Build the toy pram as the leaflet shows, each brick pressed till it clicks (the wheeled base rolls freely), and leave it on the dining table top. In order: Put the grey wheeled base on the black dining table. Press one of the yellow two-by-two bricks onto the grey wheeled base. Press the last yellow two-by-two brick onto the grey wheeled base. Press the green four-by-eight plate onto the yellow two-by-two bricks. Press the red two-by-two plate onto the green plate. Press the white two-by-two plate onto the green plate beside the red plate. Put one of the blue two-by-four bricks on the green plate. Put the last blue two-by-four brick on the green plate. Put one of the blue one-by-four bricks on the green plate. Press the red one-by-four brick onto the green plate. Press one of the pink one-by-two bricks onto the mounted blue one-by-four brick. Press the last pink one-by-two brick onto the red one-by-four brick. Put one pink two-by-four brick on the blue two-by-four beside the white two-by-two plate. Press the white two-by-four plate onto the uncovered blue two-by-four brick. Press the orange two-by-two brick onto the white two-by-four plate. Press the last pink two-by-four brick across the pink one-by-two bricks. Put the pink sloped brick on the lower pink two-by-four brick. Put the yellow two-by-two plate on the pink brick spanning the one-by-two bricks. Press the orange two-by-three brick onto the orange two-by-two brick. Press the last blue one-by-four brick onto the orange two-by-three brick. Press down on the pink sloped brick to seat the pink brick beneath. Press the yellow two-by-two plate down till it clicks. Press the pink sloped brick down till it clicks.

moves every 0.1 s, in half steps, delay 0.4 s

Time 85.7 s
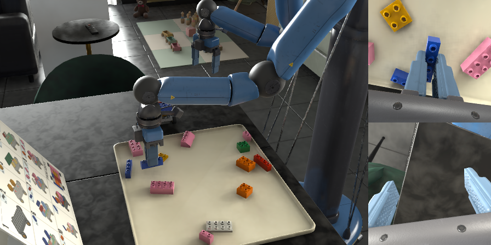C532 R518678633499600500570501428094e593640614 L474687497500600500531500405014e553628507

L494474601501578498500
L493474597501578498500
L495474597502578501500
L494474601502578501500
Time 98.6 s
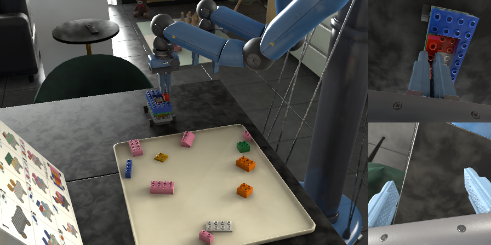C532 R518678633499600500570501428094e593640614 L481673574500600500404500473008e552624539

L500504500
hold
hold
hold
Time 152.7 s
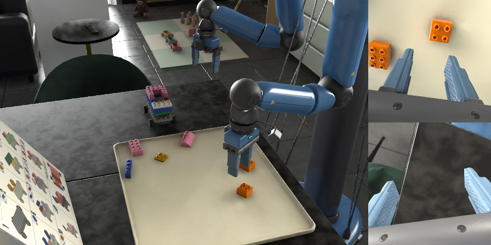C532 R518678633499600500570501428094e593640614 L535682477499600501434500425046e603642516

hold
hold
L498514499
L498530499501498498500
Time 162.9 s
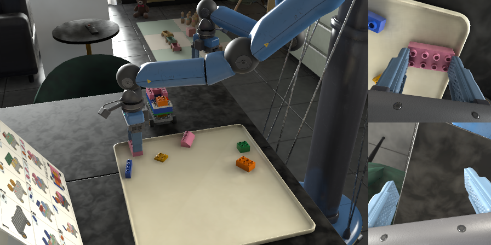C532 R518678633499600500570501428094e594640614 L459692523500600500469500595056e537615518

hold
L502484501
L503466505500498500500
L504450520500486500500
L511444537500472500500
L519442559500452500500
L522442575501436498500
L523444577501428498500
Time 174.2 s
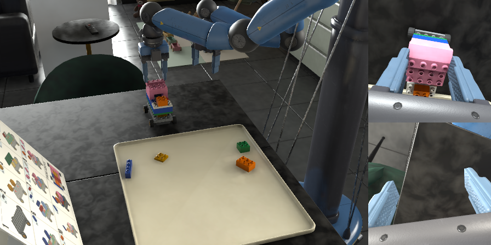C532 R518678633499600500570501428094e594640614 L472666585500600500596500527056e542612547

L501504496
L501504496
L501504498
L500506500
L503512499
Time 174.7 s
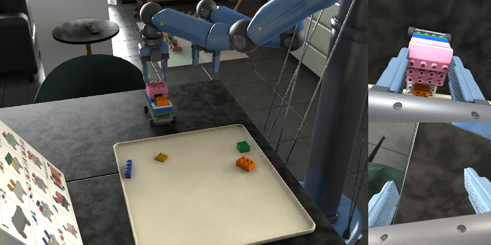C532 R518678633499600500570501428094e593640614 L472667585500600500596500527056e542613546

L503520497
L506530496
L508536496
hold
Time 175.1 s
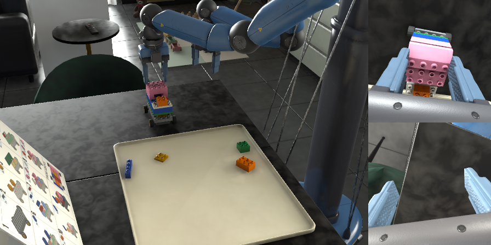C532 R518678633499600500570501428094e593640614 L472668584500600500596500527056e542613546

hold
L503520499
L500506500
L500504500
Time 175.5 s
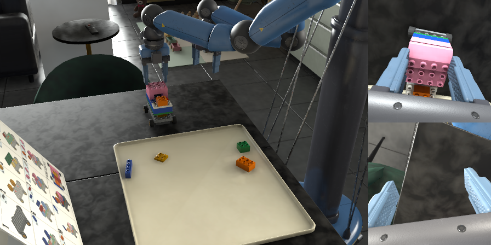C532 R518678633498600500570501428094e594640614 L472668584499600500596501527056e543613546

hold
hold
hold
hold
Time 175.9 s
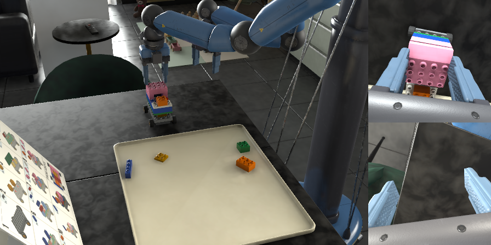C532 R518679633499600500570501428094e594640614 L472668584499600500596501527056e543614546

hold
L502510501
L503518499
L505528497
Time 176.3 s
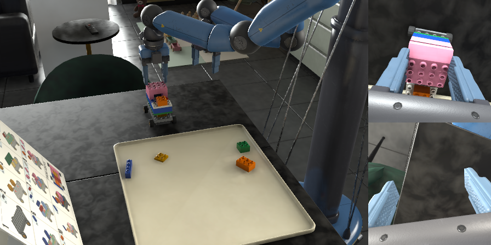C532 R518678633499600500570501428094e593640614 L472668584499600500596500527056e543613546

L508536496
L508538494501502498500
L508534494
L503520499
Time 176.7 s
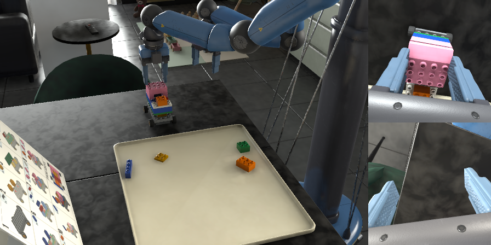C532 R518678633499600500570501428094e593640614 L472668584499600500596500527056e542613546

L499506502
L499502502
hold
L501502498
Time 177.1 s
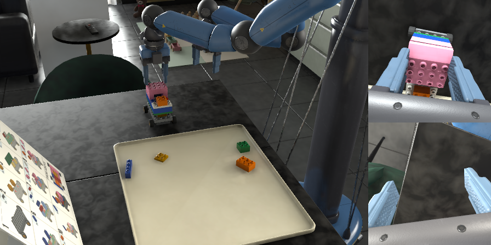C532 R518678633498600500570501428094e594640614 L472668584498600501596501527056e543613546

hold
hold
hold
hold
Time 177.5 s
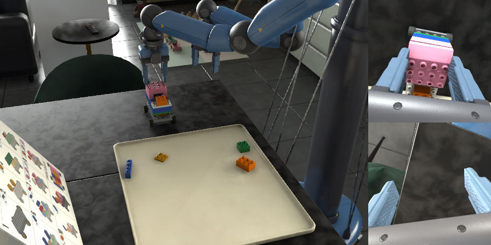C532 R518678633499600500570501428094e593640614 L472668584500600500597500526056e543613546

L502510501
L504520499
L508530496
L508540494
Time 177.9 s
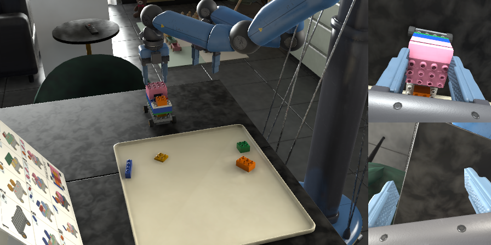C532 R518678633499600500570501428094e593640614 L472668584499600500597500526056e543613546

L508542494
L508540496
L503522499
L500506500
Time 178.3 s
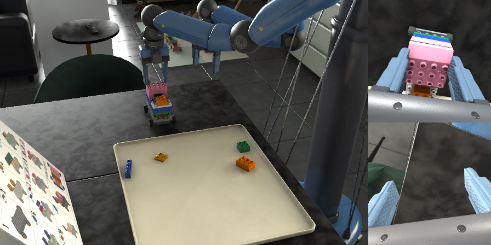C532 R518678633498600500570501428094e594640614 L472668584499600500597501526056e543613546

L497502501
L500500500
hold
hold
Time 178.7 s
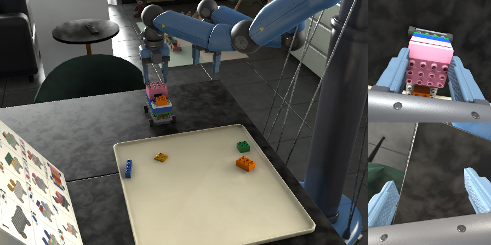C532 R518678633499600500570501428094e594640614 L472669584499600500597501526056e543613546

hold
hold
hold
L500500500501500498510
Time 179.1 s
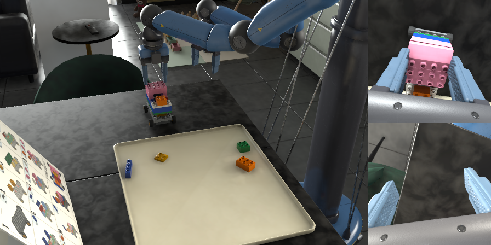C532 R518678633499600500570501428094e593640614 L472668584500600500597500526056e543613546

hold
hold
hold
hold
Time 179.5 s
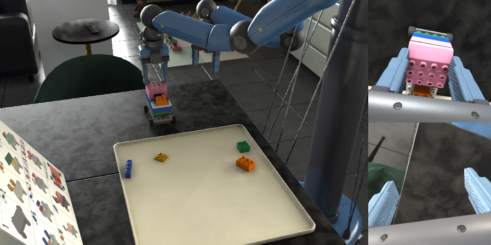C532 R518678633499600500570501428094e593640614 L472668584499600500597500526056e543613546

hold
L500500500
hold
hold
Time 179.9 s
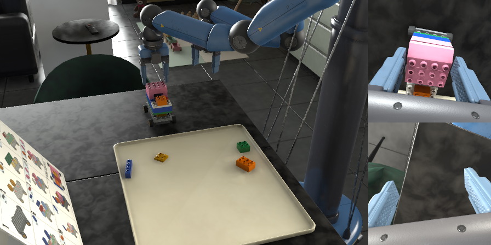C532 R518678633499600500570501428094e593640614 L472669584500600500597500526066e542613546

L500492500
L500480500
L501460498
L501446490500504500500
L505456460498524499500
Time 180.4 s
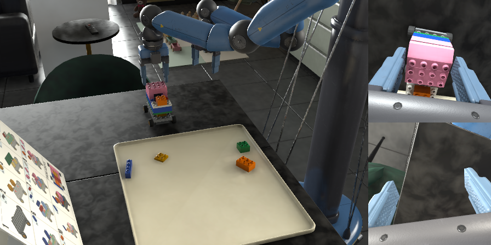C532 R518678633499600500570501428094e593640614 L472668584500600501597500526066e542613546

L509480427498546499468
L510508413500562500500
L509526415500570500500
L509530423500572500500
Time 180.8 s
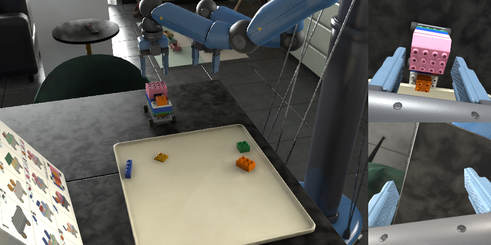C532 R518678633499600500570501428094e593640614 L472659583500600501597500522066e542613546

L508528431500574500500
L506526437498574499500
L506526437498574499500
L506524437500574500500
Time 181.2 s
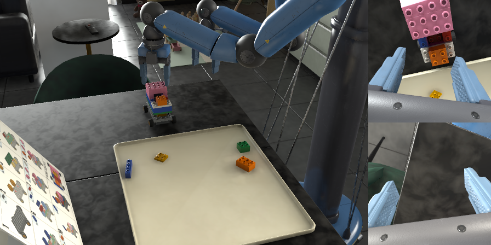C532 R518678633499600500570501428094e593640614 L474662564500600501597500475066e546620537

L508524437500574500500
L507524439499574502500
L506524439499574502500
L507526435498574499500
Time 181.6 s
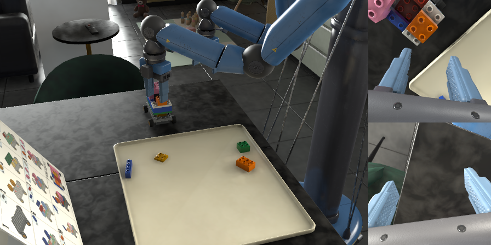C532 R518678633499600500570501428094e593640614 L476667550500600500569500428045e550625530

L507526433498574499500
L509530427500574500500
L509530423500572500500
L509532423500564500500
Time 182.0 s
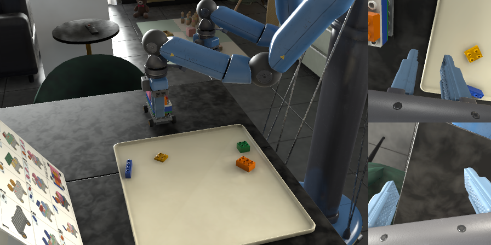C532 R518678633499600500570501428094e593640614 L477673537500600501520501402034e554628523

L508534431499552502500
L504532455497532501500
L502530480498512499500
L502518494
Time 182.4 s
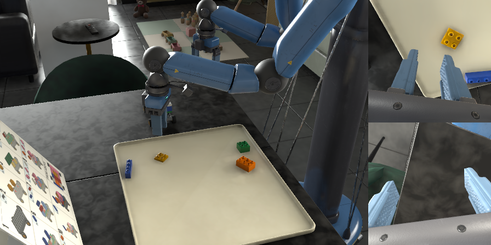C532 R518678633499600500570501428094e593640614 L479679520500600501467501406034e557631517

hold
hold
hold
L498518499
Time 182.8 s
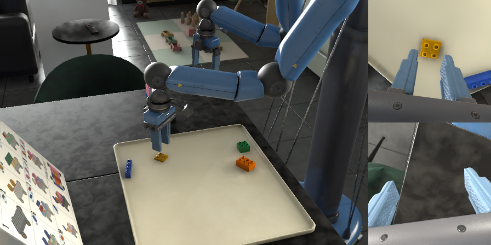C532 R518678633499600500570501428094e593640614 L480686512500600500449500414034e559632514

L497536501
L497538501
L498530499499500502466
L500518500
L502508501
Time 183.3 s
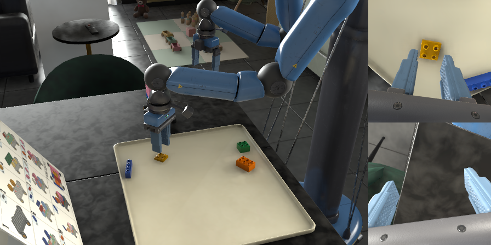C532 R518678633499600500570501428094e593640614 L480688512500600500449500414034e559632514

hold
hold
hold
hold
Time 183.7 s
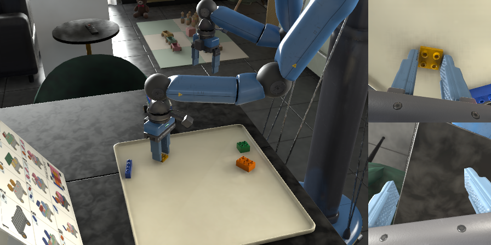C532 R518678633499600500570501428094e593640614 L479695512500600500449500414028e559632514

L500486500
L500468500
L500450500
L499438502500502500500
L498424514500506500500
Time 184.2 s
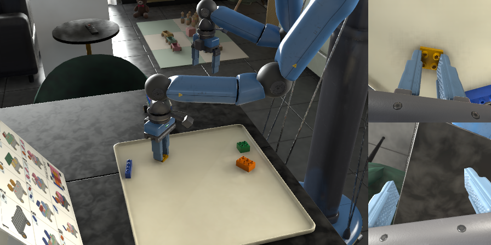C532 R518678633499600500570501428094e594640614 L479695512500600500449500414024e559632514

L498418531501510498500
L496434562501520498500
L491454592500532500500
L490470608500540500500
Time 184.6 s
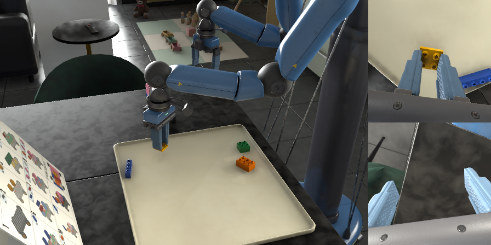C532 R518678633499600500570501428094e593640614 L479683512499600500448499415024e560632514

L491478611501544498500
L491480611500546500500
L491482609502544501500
L492482607502542501500
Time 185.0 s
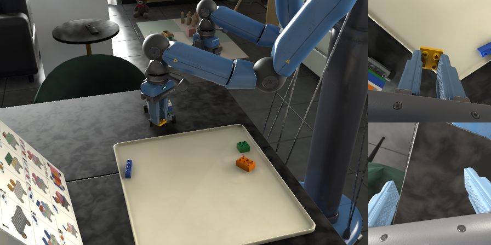C532 R518678633499600500570501428094e593640614 L478670528499600500433499426024e556630518

L491482604500538500500
L492484594500530500500
L492486582502522501500
L494490563502514501500
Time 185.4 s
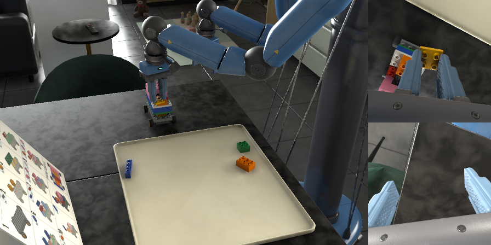C532 R518678633499600500570501428094e594640614 L476666552500600500412500452024e551626529

L496498549
L499508527500502500500
L499512510
L499510502
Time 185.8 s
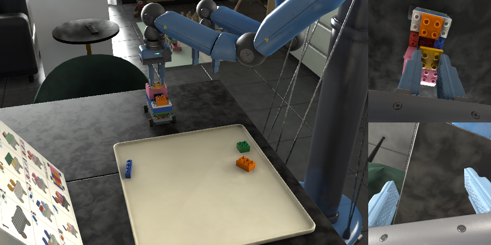C532 R518678633499600500570501428094e594640614 L474663572500600500404500472024e546620539

hold
hold
hold
L503502499
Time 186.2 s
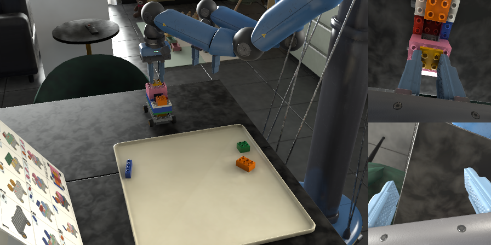C532 R518678633499600500570501428094e594640614 L474664577500600500403500474024e545617542

L503506499
L502508501
L500508500
L502510501
L503514499
L503518497
